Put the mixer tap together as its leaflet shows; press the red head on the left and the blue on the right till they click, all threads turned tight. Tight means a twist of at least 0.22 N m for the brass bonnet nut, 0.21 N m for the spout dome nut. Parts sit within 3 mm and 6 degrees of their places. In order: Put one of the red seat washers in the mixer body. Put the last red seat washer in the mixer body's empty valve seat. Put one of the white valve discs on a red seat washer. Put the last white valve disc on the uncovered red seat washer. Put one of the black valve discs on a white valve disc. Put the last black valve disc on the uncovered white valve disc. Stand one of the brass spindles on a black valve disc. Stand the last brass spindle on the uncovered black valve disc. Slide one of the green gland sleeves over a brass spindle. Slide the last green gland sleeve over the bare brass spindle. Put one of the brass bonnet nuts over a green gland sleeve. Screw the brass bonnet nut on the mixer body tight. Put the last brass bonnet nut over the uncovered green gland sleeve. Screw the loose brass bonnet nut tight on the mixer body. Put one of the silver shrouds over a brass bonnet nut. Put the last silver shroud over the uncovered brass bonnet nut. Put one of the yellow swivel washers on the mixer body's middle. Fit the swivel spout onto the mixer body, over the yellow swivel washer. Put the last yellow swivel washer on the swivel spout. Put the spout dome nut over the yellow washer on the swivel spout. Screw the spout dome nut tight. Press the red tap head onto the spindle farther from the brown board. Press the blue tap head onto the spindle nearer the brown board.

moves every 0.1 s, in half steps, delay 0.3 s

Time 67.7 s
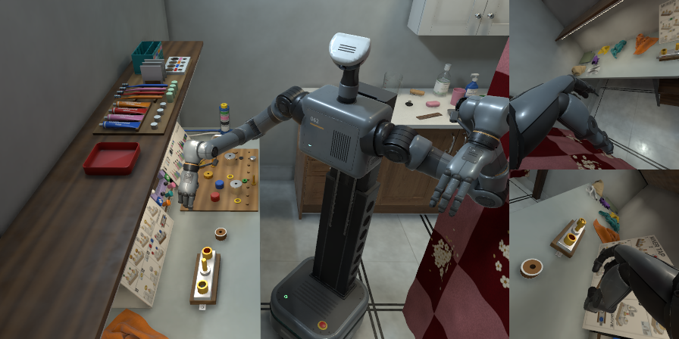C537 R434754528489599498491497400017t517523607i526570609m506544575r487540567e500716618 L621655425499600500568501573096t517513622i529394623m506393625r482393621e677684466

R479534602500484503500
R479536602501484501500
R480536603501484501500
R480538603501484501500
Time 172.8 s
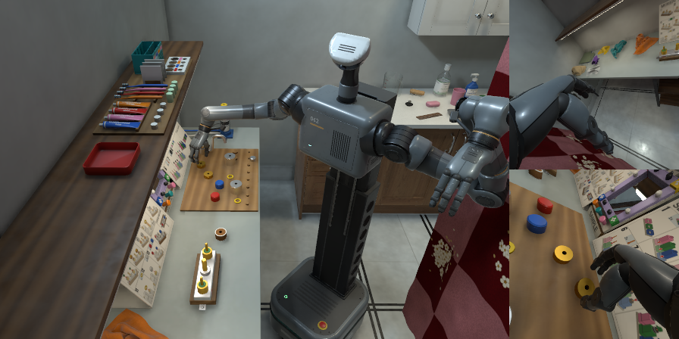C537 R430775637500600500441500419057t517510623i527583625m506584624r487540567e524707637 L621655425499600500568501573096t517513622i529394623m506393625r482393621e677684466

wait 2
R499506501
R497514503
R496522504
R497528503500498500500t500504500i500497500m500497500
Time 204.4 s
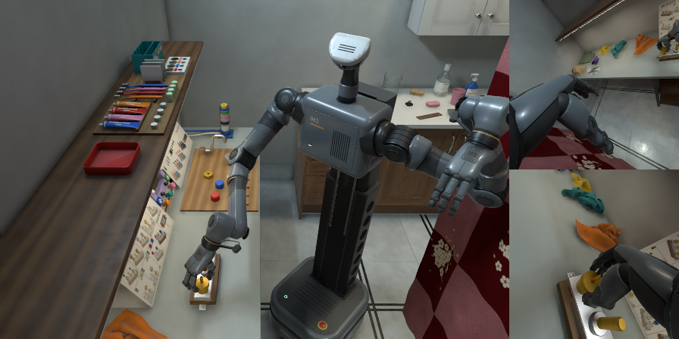C537 R454771445499600501440500420046t517516623i526578624m506579625r487542557e483716553 L620655426499600500568501573096t517513622i529394623m506393625r482393621e677684466

R499500501500412497500t500505500m500494499r500499507
R499498501500414497500
R499496499499420499500m500499500
R503496497499444499500t500504500i500500501m500501500
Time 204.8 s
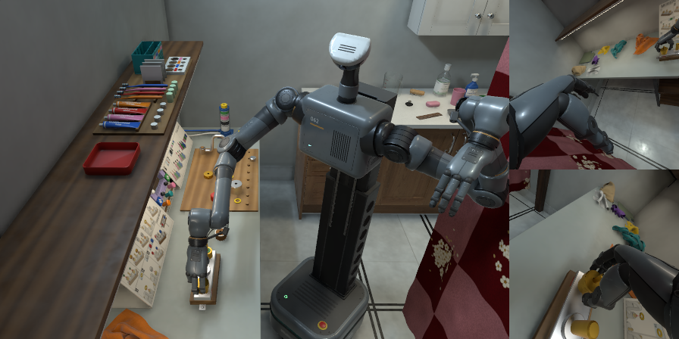C537 R453771445500600501506501400046t516516623i526578624m506578625r487540562e474705553 L621655425499600500568501573096t517513622i529394623m506393625r482393621e677684466

R504498499499474499500t500501500i500499500m500499500
R501498501500490500500t501508499i500496500m500495499r500501499
Rt501516497i499492499m500491498r500500497
R500500500500526500500t502518496i499492499m500490497
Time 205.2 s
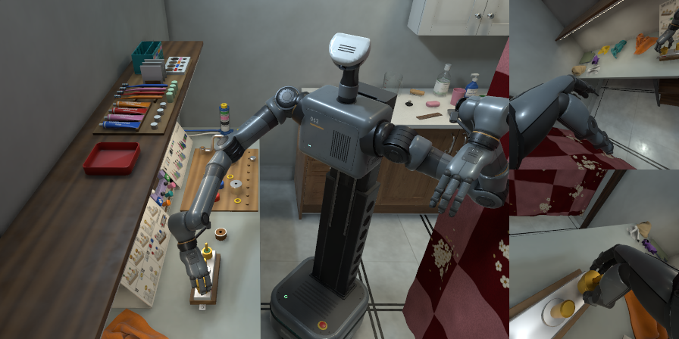C537 R453771445500600500545500411042t516519624i526579625m506577625r487540566e474700544 L621655425499600500568501573096t517513622i529394623m506393625r482393621e677684466

R500500500501562501500t501515497m500489498r500500497
R500500500500580500500t501514497i500495499m500491498r500500497e496532562
R500500500499584501500t501516497i500494499m500490498r500500497
R500498500497586500500t501518496i500493499m500489497r500500497
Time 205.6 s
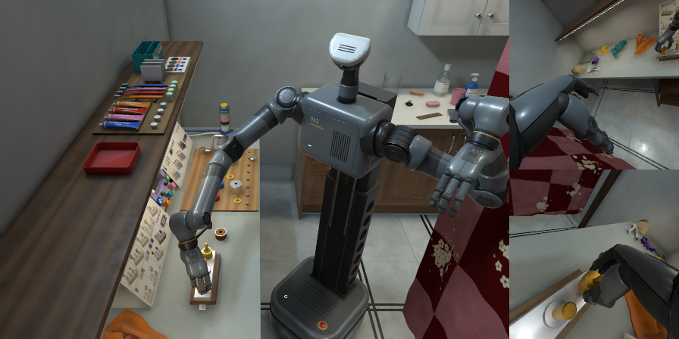C537 R454771445500600501527501404038t517521623i526575625m506576624r487540563e473702548 L621655425499600500568501573096t517513622i529394623m506393625r482393621e677684466

R501498499499592499500r500500497
R500500497500602500500
R499498499501610501500r500501498
R499498499500612503500
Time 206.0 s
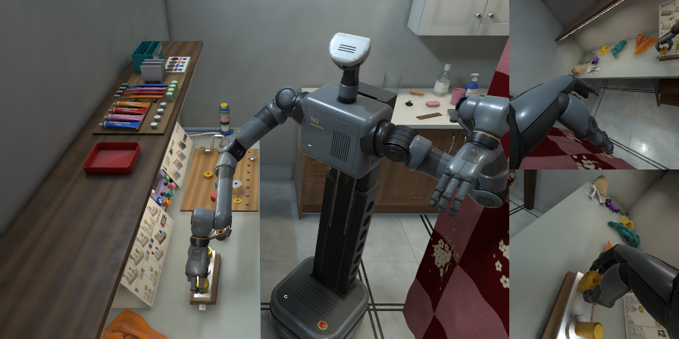C537 R454771445501600501464501407038t517521623i526575624m506576625r487540559e477711555 L621655425499600500568500573096t517513622i529394623m506393625r482393621e677684466

R497500497501612501500
R496498499500612500500r500501499
R497498500501584501500
R499498501501538501500
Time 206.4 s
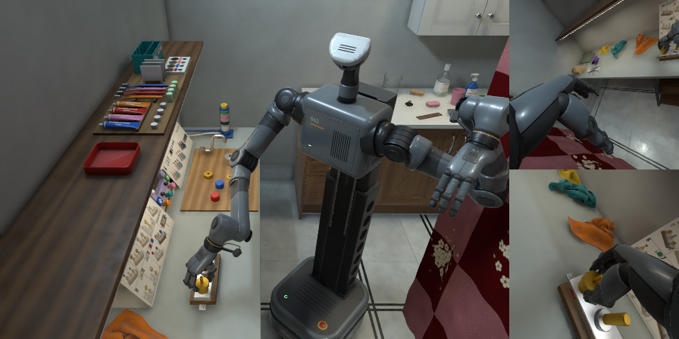C537 R454771444501600500412500453037t517521623i526575625m506576625r487541557e487718548 L621655425499600500568501573096t517513622i529394623m506393625r482393621e677684466

R499498501501510501500t501516497i500495499m500491498r500501499
Rt501513497i500497499m500492498
Rt501515497i500496499m500491498r500501500
Rt501516497i500495500
